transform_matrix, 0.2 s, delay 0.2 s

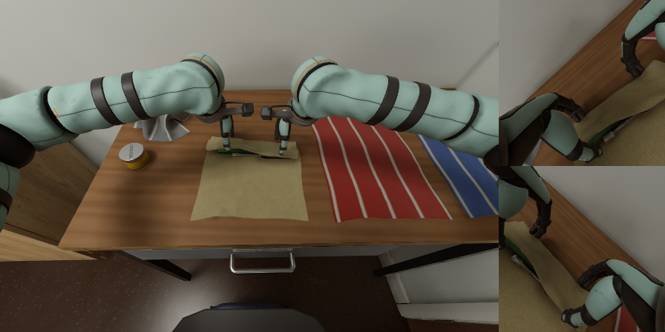R 548 -79 161, -20 12 -97, 98 0 -21, 47, tips 13 9 105, 18 69 105, 4 70 105. L 558 51 162, -20 -11 -97, -98 0 20, 48, tips 13 -9 104, 18 -70 105, 4 -69 105. Base. Head 0 39. Camera 211 0 525, 59 0 -81, 0 -100 0
right matrix: 0.027 0.978 -0.205 0.548 0.993 -0.003 0.116 -0.079 0.113 -0.206 -0.972 0.161; gripper: 0.047; thumb: 0.013 0.009 0.105; index: 0.018 0.069 0.105; middle: 0.004 0.070 0.105
left matrix: 0.025 -0.979 -0.201 0.558 -0.994 -0.003 -0.111 0.051 0.108 0.203 -0.973 0.162; gripper: 0.048; thumb: 0.013 -0.009 0.104; index: 0.018 -0.070 0.105; middle: 0.004 -0.069 0.105
base: 0.000 0.000 0.000
head: -0.002 0.680

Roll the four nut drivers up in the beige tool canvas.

right matrix: 0.022 0.984 -0.178 0.541 0.994 -0.002 0.108 -0.079 0.106 -0.179 -0.978 0.155; gripper: 0.042; thumb: 0.013 0.013 0.105; index: 0.018 0.067 0.105; middle: 0.004 0.068 0.105
left matrix: 0.019 -0.984 -0.176 0.551 -0.995 -0.001 -0.102 0.052 0.100 0.177 -0.979 0.155; gripper: 0.039; thumb: 0.013 -0.014 0.104; index: 0.018 -0.067 0.105; middle: 0.004 -0.067 0.105
